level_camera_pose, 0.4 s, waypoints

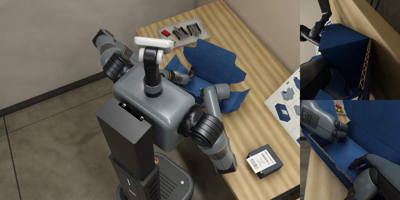R 229 1390 872, -36 92 -18, 20 27 94, 66, tips 17 -12 122, 28 97 126, 6 44 75, -13 40 67. L 164 1371 1041, 50 46 74, -82 -4 58, 0, tips 15 -36 123, 24 -51 125, 6 -49 124, -13 -48 121. Base. Camera 2219, -4 84 54, 100 5 0
R557848468464592482520527594066t500500500i500500500m500500500r500500500 L541843510550546574418496558000t500500500i500500500m500500500r500500500 B500500500

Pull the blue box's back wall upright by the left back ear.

R558852466464590475521534592063i500493501 L541844510551543575418496558000t506475490i499515493m500508495r500503498
